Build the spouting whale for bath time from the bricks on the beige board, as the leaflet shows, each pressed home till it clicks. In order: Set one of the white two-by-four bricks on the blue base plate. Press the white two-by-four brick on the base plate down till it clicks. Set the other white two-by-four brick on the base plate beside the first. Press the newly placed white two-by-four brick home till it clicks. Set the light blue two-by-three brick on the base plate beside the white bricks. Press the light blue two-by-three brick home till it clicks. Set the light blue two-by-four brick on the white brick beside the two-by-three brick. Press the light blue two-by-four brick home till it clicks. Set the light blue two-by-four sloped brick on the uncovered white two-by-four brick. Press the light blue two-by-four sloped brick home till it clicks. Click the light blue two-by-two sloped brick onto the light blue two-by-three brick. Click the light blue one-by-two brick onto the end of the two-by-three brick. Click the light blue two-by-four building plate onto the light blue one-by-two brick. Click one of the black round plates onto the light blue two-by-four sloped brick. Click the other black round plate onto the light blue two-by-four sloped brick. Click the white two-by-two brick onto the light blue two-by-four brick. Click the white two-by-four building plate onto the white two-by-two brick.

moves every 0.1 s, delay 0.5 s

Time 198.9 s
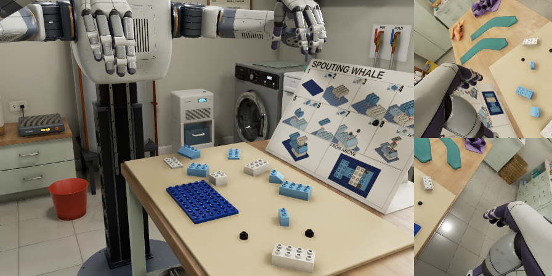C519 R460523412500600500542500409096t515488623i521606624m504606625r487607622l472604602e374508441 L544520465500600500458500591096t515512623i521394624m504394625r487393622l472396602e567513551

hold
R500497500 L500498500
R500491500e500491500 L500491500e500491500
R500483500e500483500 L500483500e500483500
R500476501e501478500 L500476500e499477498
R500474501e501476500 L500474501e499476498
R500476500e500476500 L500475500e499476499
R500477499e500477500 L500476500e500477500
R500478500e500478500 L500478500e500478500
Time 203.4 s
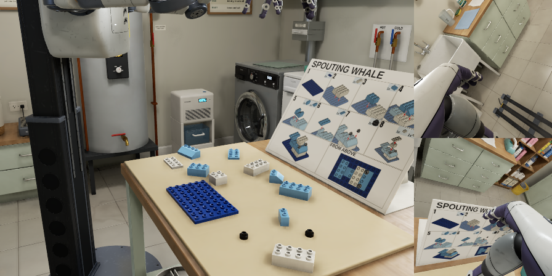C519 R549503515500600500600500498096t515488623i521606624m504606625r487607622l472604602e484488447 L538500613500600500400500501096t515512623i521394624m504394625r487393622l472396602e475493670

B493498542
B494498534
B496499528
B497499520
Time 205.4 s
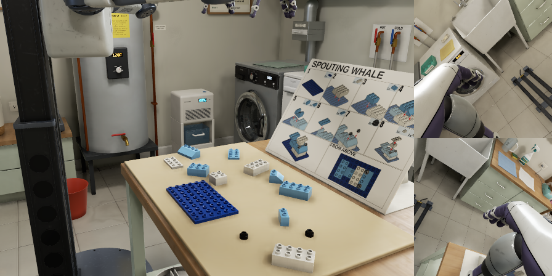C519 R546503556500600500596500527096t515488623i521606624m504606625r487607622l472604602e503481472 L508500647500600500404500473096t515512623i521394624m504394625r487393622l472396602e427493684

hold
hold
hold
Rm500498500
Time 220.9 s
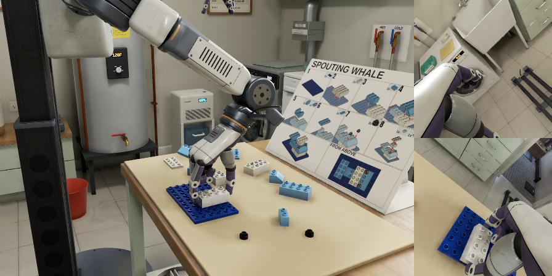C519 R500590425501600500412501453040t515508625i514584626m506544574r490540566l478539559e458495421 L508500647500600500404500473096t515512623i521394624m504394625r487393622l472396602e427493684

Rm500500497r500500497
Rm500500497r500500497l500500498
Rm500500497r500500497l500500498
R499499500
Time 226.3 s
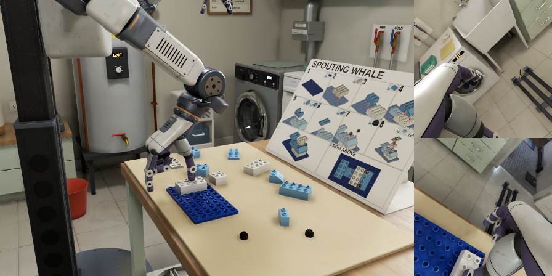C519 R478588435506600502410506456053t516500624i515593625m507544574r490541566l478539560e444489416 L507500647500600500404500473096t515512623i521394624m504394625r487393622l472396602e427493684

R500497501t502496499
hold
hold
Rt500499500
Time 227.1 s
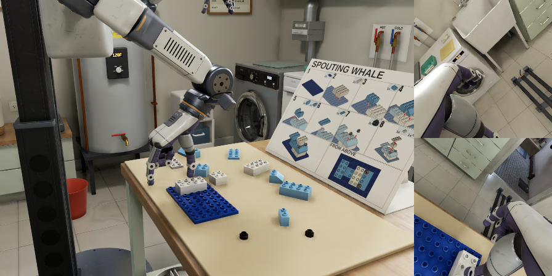C519 R478585435500600500410500456051t515502624i515593625m507544574r490541566l478539560e445489416 L508500647500600500404500473096t515512623i521394624m504394625r487393622l472396602e427493684

R536493526500493500500
R541496530500493500500
R542498531500493500500
R542498531500492500500
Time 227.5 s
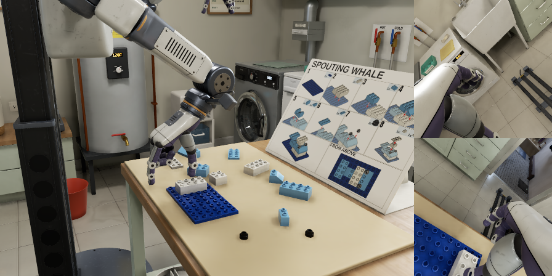C519 R481583437500600500411500455052t515501624i515593625m507544574r490541566l478539560e446490416 L508500647500600500404500473096t515512623i521394624m504394625r487393622l472396602e427493684

R541499530500492500500
R542500531500493499500e538510528
R542500531500493499500
R540501530500493499500
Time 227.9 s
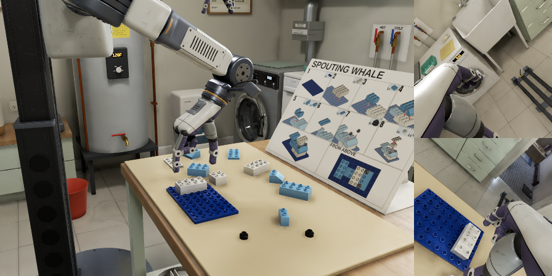C519 R495581447499600500415500447052t515501624i515593625m507544574r490541566l478539560e461496423 L508500647500600500404500473096t515512623i521394624m504394625r487393622l472396602e427493684

R536503527500493500500
R527504519500495500500
R517504512500497499500
R507503506500498499500
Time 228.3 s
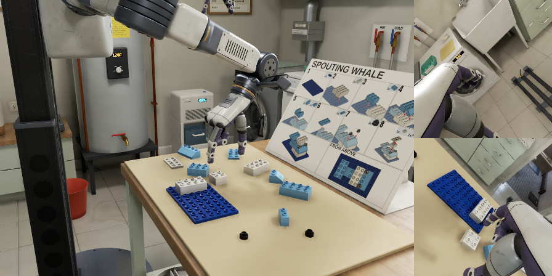C519 R513580460500600500422500438052t515501624i515593625m507544574r490541566l478539560e477501434 L508500647500600500404500473096t515512623i521394624m504394625r487393622l472396602e427493684

hold
R500501500
hold
R500501500
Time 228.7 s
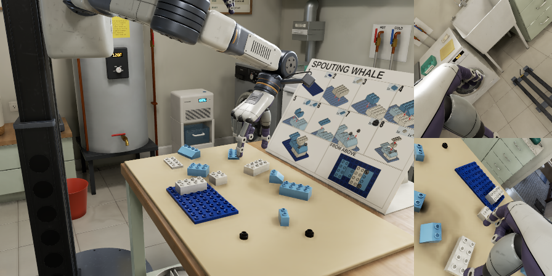C519 R528582470499600500427500431052t515501624i515593625m507544574r490541566l478539560e486504444 L508500647500600500404500473096t515512623i521394624m504394625r487393622l472396602e427493684

R500505499
R500511498
R501516499
R501518499
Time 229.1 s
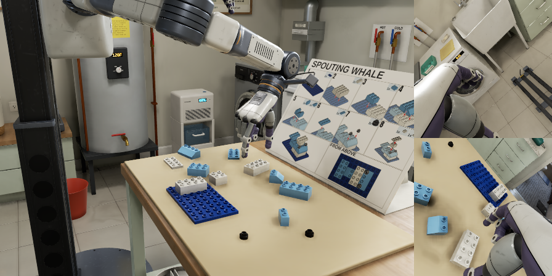C519 R529582471500600500428500431052t515501624i515593625m507544574r490541566l478539560e487504445 L508500647500600500404500473096t515512623i521394624m504394625r487393622l472396602e427493684

R500516499
R500513500
R500509501
R500506500
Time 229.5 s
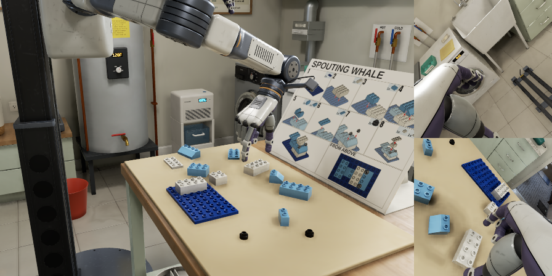C519 R529586470500600500428500431052t515501624i515593625m507544574r490541566l478539560e487506446 L508500647500600500404500473096t515512623i521394624m504394625r487393622l472396602e427493684

hold
hold
hold
Rt500513500i500488500
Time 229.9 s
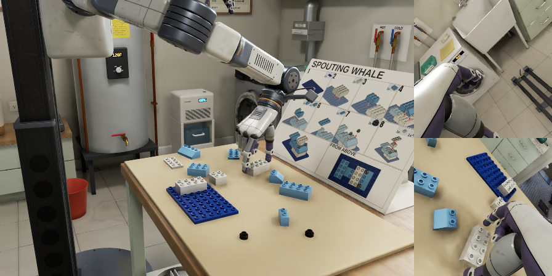C519 R529592470500600500428500431052t515501624i515593625m507544574r490541566l478539560e488508447 L508500647500600500404500473096t515512623i521394624m504394625r487393622l472396602e427493684

hold
Rt500512500i500489500
Rt500501500i500498500
Rt501508500i501491500m500500498r500500498l501501498
Rt501516499i501483499m500500497r500500497
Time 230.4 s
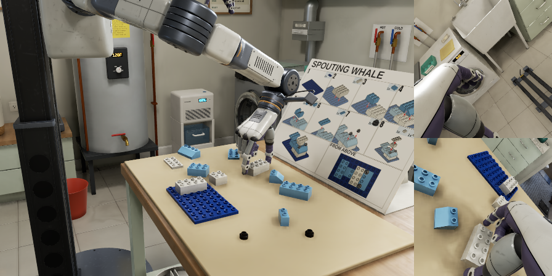C519 R529593470500600500428500431051t515502624i515592626m507544574r490541566l478539560e488509447 L508500647500600500404500473096t515512623i521394624m504394625r487393622l472396602e427493684

Rt501518498i501482498m500500497r500500497l501500497
Rt501520498i501481498m500500497r500500497l501500497
Rm500500497r500500497
Rm500500497r500500497l500500498
R499495499m500500497r500500497l500500498
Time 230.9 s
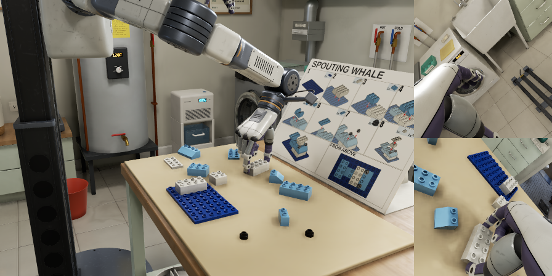C519 R529593470500600500428500431039t515510625i515583626m507544572r490541564l479539558e488509447 L508500647500600500404500473096t515512623i521394624m504394625r487393622l472396602e427493684

R498486499
R493477492500502500500m500500497r500501497l500501498
R483471481500504500500
R474473471500507500500m500500497r500501498l500501498
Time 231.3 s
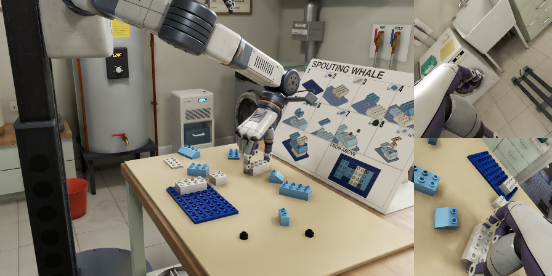C519 R529593470500600500428500431039t515510625i515583626m507544568r490540561l479539555e488509447 L508500647500600500404500473096t515512623i521394624m504394625r487393622l472396602e427493684

R466481464500509500500
R463490460500509500500
R462496459500509500500m500501499r500501499l500501499
R463501459500510500500
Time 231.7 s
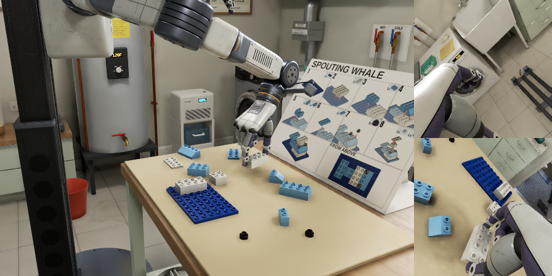C519 R525584466500600500426500433039t515510625i515583626m507544565r490541558l478540553e484504441 L508500647500600500404500473096t515512623i521394624m504394625r487393622l472396602e427493684

R463505460500510501500
R466511463500508501500
R471518468500507500500
R481521478500505500500
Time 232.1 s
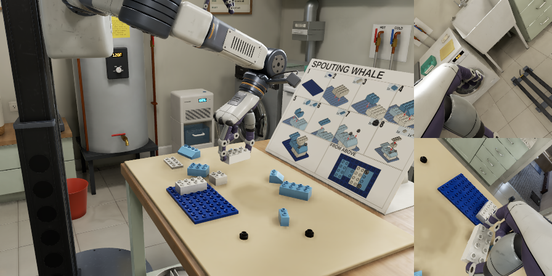C519 R510578450501600500418501443039t515510625i515583626m507544563r490542557l478541551e468498427 L508500647500600500404500473096t515512623i521394624m504394625r487393622l472396602e427493684

R491519490
R497514497
R500506500500500500500
R500501500
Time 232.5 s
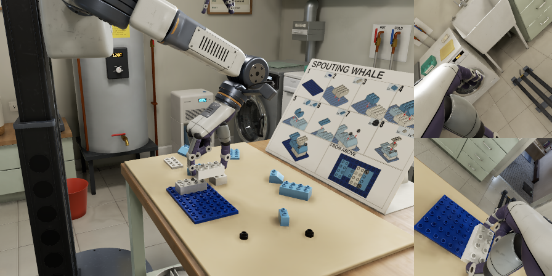C519 R495583435501600500411501454039t515510625i515583626m507545562r490542556l478542551e455494419 L508500647500600500404500473096t515512623i521394624m504394625r487393622l472396602e427493684

hold
hold
R500500501
R499501503
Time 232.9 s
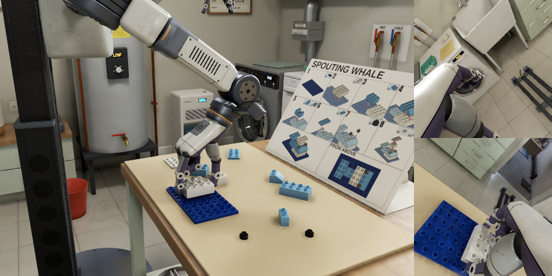C519 R493589432500600500410500456039t515510625i515583626m507545562r490542556l478542551e454494419 L508500647500600500404500473096t515512623i521394624m504394625r487393622l472396602e427493684

R498501503500501500500
hold
R499501501
R500502501
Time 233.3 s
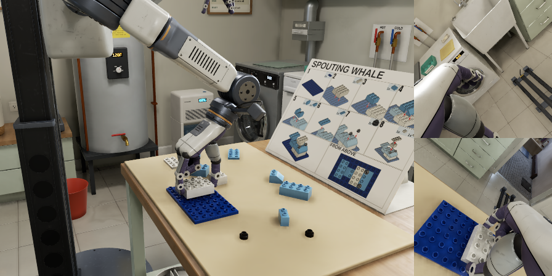C519 R493589432501600500410500456039t515510625i515583626m507545562r490542556l478542551e454494419 L508500647500600500404500473096t515512623i521394624m504394625r487393622l472396602e427493684

R500502500
R500503500
R500504500t500520498i502481498r499501500
R500504500
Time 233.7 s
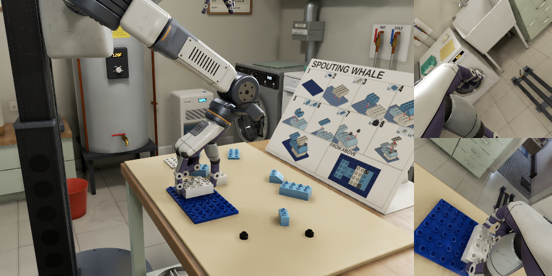C519 R492589433501600500410501457039t515510625i515583626m507545562r490542556l478542551e454494419 L508500647500600500404500473096t515512623i521394624m504394625r487393622l472396602e427493684

R500505500
R500506500
hold
hold
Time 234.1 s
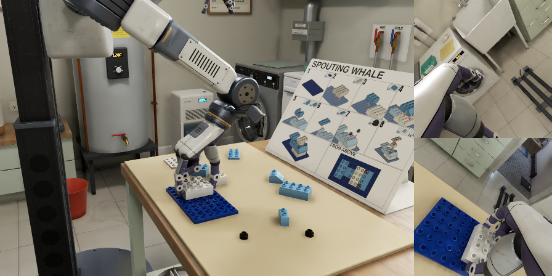C519 R492590433501600500410500456039t515510625i515583626m507545562r490542556l478542551e455495420 L508500647500600500404500473096t515512623i521394624m504394625r487393622l472396602e427493684

R500503500t500510499i501490499
R500500500t500501500i500500501
R501496500t500498500i500502500
R500491500t500496500i500504500
R499487499t500492500i500508499m500499503r500499502l500499501
R496487498m500499506r500500504l501497503
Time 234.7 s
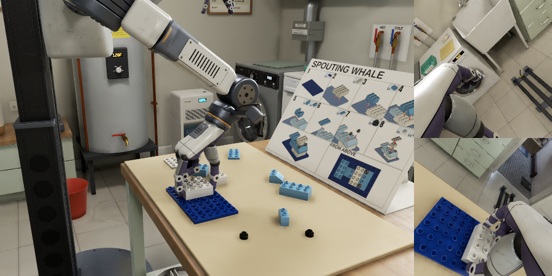C519 R492591433501600500410501457039t515510625i515583626m507545562r490543556l478542551e455495420 L508500647500600500404500473096t515512623i521394624m504394625r487393622l472396602e427493684

R489491495t500496500i500504500r500499504l501498505
R482495491m500500506r501497504
R480499490m500500506r500498504l500500502
R480501490r500499505l500501503
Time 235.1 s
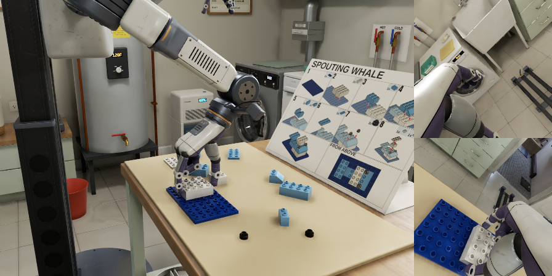C519 R492587433501600500410501456049t515503625i515590625m507544564r490542557l478541551e453494419 L508500647500600500404500473096t515512623i521394624m504394625r487393622l472396602e427493684

R486503493m500500503r500501503
R493505497r500500502l501500502
R498508499r500500501
R500511500l500500501
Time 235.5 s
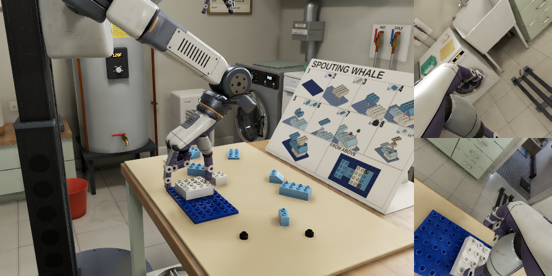C519 R485585430501600500410501456052t515501625i515593625m507544571r490540562l478539556e447490417 L508500647500600500404500473096t515512623i521394624m504394625r487393622l472396602e427493684

R501513500l500500501
R500517500
R501518500
R502520501t501501500
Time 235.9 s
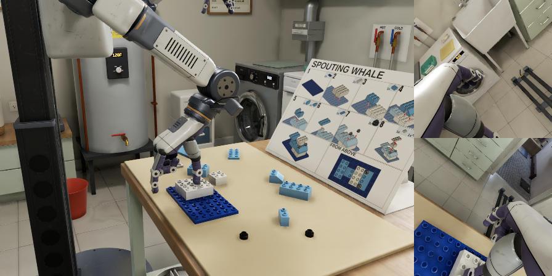C519 R481587428501600500410501456052t515501625i515592626m507544574r490540566l479540558e445489416 L508500647500600500404500473096t515512623i521394624m504394625r487393622l472396602e427493684

R503520501
R503518501t501503501
R503514500t500503501
R503509500
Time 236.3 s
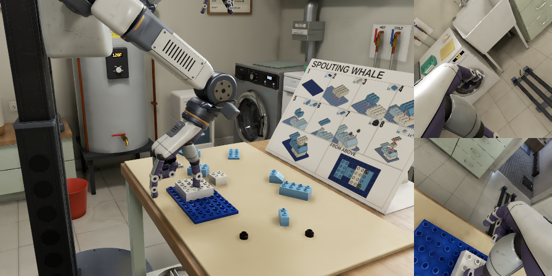C519 R481588428505600501410505457054t515499624i515592626m507544574r490540566l478540559e445489416 L507500648500600500404500473096t515512623i521394624m504394625r487393622l472396602e427493684

R503504501
R503500501t501503501
R502496501
R501493500
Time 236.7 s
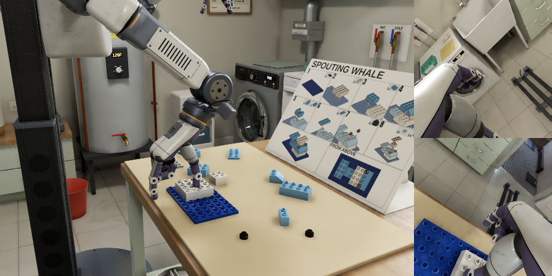C519 R481589428507600502410507457053t515500624i515592626m507544574r490540566l478540559e444488416 L507500648500600500404500473096t515512623i521394624m504394625r487393622l472396602e427493684

R500492500
R499494501t500499500
Rt500498500
R500499500
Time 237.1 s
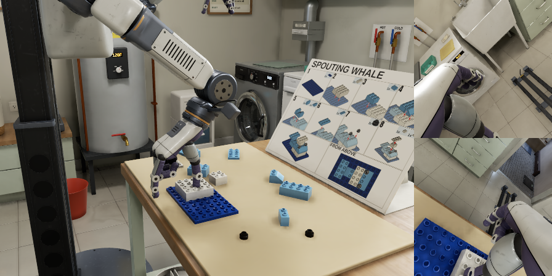C519 R482588428502600501410503456050t515503625i515592626m507544574r490540566l478540559e445489416 L508500647500600500404500473096t515512623i521394624m504394625r487393622l472396602e427493684

hold
hold
R500492500
R500483500
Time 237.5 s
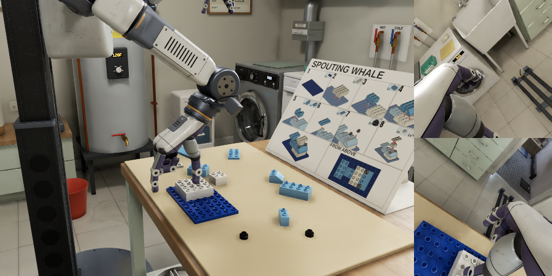C519 R481585428501600500410501456052t515502625i515592626m507544574r490540566l478540559e445489416 L508500647500600500404500473096t515512623i521394624m504394625r487393622l472396602e427493684

R500480500
R500484500e492498497
R500491500e495501498
hold
hold
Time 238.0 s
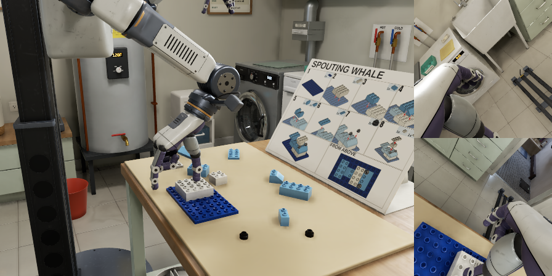C519 R482581428501600500410501456052t515502625i515592626m507544574r490540566l478540559e443487416 L508500647500600500404500473096t515512623i521394624m504394625r487393622l472396602e427493684

hold
R500500500 B499499501
B492498511
B480497528
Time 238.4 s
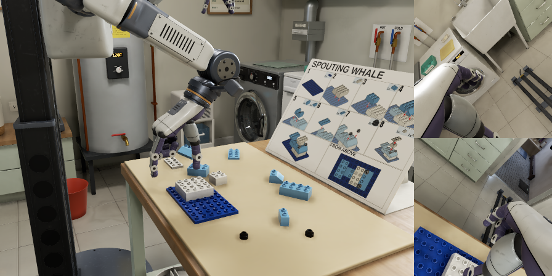C519 R482577428501600500410501456052t515502625i515592626m507544574r490540566l478540559e440487415 L508500647500600500404500473096t515512623i521394624m504394625r487393622l472396602e427493684

B469495545
B462494554
B462496552
B469499542
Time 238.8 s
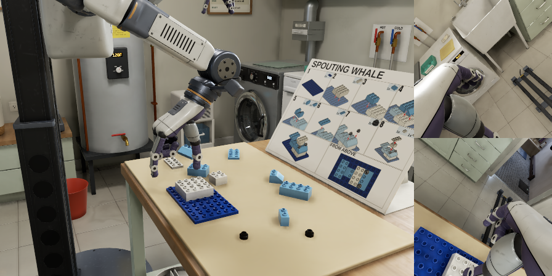C519 R482577428500600500410500455052t515502625i515592626m507544574r490540566l478540559e441487415 L507500647500600500404500472096t515512623i521394624m504394625r487393622l472396602e425493684

B483500524
hold
hold
hold
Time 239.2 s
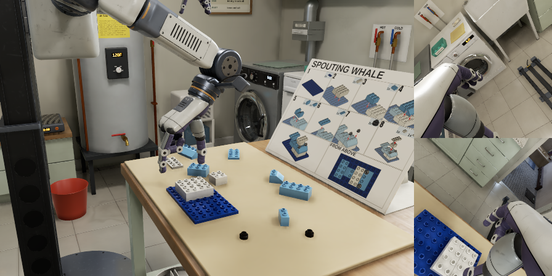C519 R484577438501600500419501442052t515502625i515592626m507544574r490540566l478540559e446487417 L472499658500600500410500457096t515512623i521394624m504394625r487393622l472396602e391493681

hold
hold
hold
hold
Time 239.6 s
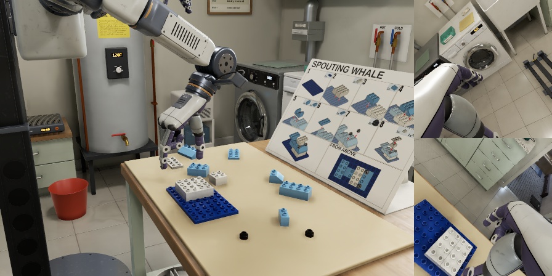C519 R485577440501600500420500439052t515502625i515592626m507544574r490540566l478540559e447487419 L468500659500600500411500454096t515512623i521394624m504394625r487393622l472396602e380493680

hold
hold
hold
R500495505500497500500t500503500i500495500
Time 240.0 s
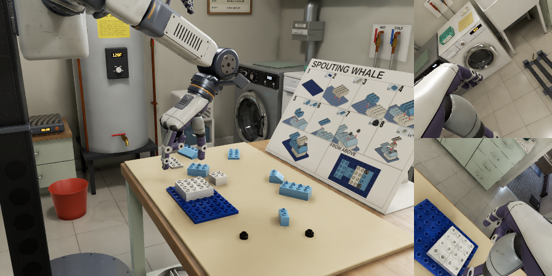C519 R485577440501600500420501440052t515502625i515592626m507544574r490540566l478540559e447487419 L467500659500600500411500454096t515512623i521394624m504394625r487393622l472396602e381493680

R502492511500492500500t500509500i500489500
R505495521500486500500t500509500i500489500
R507501530500480500500t499509500i500490500
R508506535500476500500t499508500i500495500
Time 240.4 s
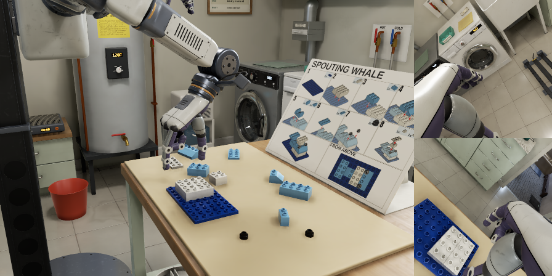C519 R485577440500600500421500439051t515502625i515592626m507544574r490540566l478540559e447487419 L468500659500600500411500454096t515512623i521394624m504394625r487393622l472396602e381493680

R508509537500475500500t500500499i500497500
R508510535500476500500t501511498i501486498m500500498r500500498l500500499
R507511531499478500500t500500499i500497500m499500500r500499500l500499500
R505511523499484500500t501513498i501489498m500500499r500500499l501500499
